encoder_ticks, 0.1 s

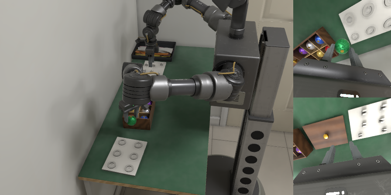R joints 112 36 -119 112 -69 10 -18, 496 -270 153, 0 0 -100, 2 -100 0, 45. L joints 107 35 -114 117 -65 1 129, 494 219 139, 11 -9 -99, 65 76 0, 46. Torso joints 704. Base. Camera 140 1292 1120, 19 -77 -61, -98 -22 -4
3318,2456,695,3317,1263,2164,1847,45,3264,2449,754,3380,1304,2058,3521,46,704,0,0,2048

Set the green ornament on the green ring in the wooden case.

3318,2456,695,3317,1263,2164,1847,45,3251,2386,773,3352,1301,2060,3559,44,704,0,0,2048
